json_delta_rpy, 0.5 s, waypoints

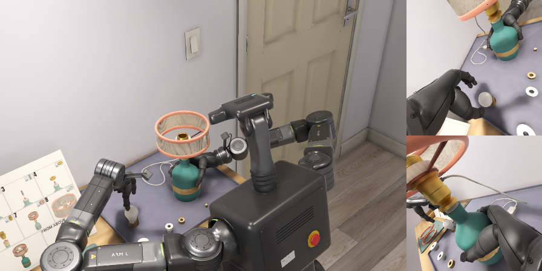R 487 -37 834, -23 91 -34, 97 25 1, 96, tips 15 -10 123, 20 105 124, 4 98 126, -12 100 122, -28 106 101. L 492 183 872, -1 0 -100, -75 66 1, 59, tips 15 -10 125, 24 -84 126, 6 -84 125, -10 -40 66, -22 -39 60. Base. Camera -534 694 1910, 63 -51 -58, -65 -76 -3

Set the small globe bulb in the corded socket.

{"right": {"position": {"x": 0.2, "y": 0.6, "z": 0.9}, "rotation": {"roll": -0.1, "pitch": -0.1, "yaw": 0.0}, "grip": 0.84, "thumb": {"thumb_x": 1.0, "thumb_y": 4.0, "thumb_z": 1.0}, "index": {"index_x": 0.5, "index_y": -4.1, "index_z": 1.2}, "middle": {"middle_x": -0.1, "middle_y": -6.7, "middle_z": 0.4}, "ring": {"ring_x": 0.7, "ring_y": -3.5, "ring_z": 1.0}, "little": {"little_x": 0.0, "little_y": 1.0, "little_z": 0.0}}, "left": {"position": {"x": -1.1, "y": 1.6, "z": -13.7}, "rotation": {"roll": 0.3, "pitch": -0.4, "yaw": 0.8}, "thumb": {"thumb_x": -0.1, "thumb_y": -0.1, "thumb_z": 0.0}, "index": {"index_x": 0.1, "index_y": 0.0, "index_z": -0.1}, "middle": {"middle_x": 0.7, "middle_y": -0.3, "middle_z": -0.1}, "ring": {"ring_x": 0.0, "ring_y": 0.0, "ring_z": 0.1}, "little": {"little_x": 0.2, "little_y": 0.0, "little_z": 0.0}}}
